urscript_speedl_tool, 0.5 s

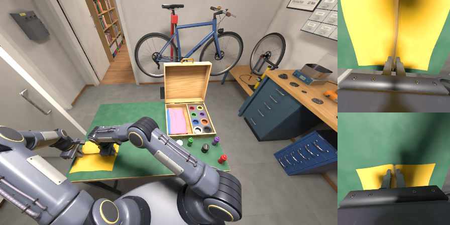R -361 723 298, -1 100 0, 6 0 -100, 12. L -565 723 283, 0 100 -1, 6 0 -100, 9. Base. Head -12 48. Camera 1597, 0 74 67, 100 0 0

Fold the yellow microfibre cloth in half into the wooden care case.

speedl(in_tool([-0.002, 0.000, -0.002, 0.00, 0.01, 0.00]), a=5) # right
rq_move(248) # right
speedl(in_tool([-0.001, 0.000, -0.001, 0.01, 0.00, 0.00]), a=5) # left
rq_move(254) # left
set_base([0.000, 0.000, 0.000])
set_head([0.00, 0.00])
